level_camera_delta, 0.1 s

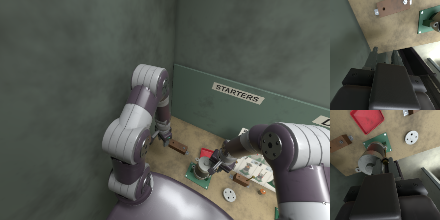R 259 708 228, 0 100 2, 76 1 -65, 22. L -10 712 379, 0 100 -1, 58 0 -81, 42. Base. Camera 934, 0 75 66, 100 0 0

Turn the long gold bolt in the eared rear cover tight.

R500500500499441499500 L500500500 B500500500
